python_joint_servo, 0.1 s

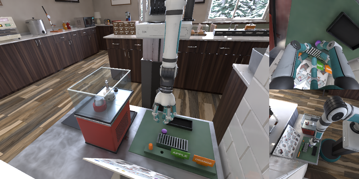R joints -22 63 116 23 -15 -68, 486 145 95, 28 0 -96, 37 92 11, 39, tips 0 -27 146, 26 -9 146, 16 22 147, -16 22 147, -26 -9 146. Torso joints 847. Base. Camera 976 197 576, -79 -32 -53, -35 93 -4
arm.servo_j([-0.384, 1.098, 2.019, 0.395, -0.268, -1.185])
arm.gripper.move(0.039)
arm.move_thumb(0.000, -0.027, 0.146)
arm.move_index(0.026, -0.009, 0.146)
arm.move_middle(0.016, 0.022, 0.147)
arm.move_ring(-0.016, 0.022, 0.147)
arm.move_little(-0.026, -0.009, 0.146)
torso.move(0.847)
base.move(0.000, 0.000, 0.000)

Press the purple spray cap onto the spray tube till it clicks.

arm.servo_j([-0.433, 1.191, 1.963, 0.415, -0.339, -1.224])
arm.move_thumb(0.000, -0.028, 0.147)
arm.move_index(0.026, -0.008, 0.147)
arm.move_ring(-0.016, 0.022, 0.146)
arm.move_little(-0.026, -0.008, 0.147)
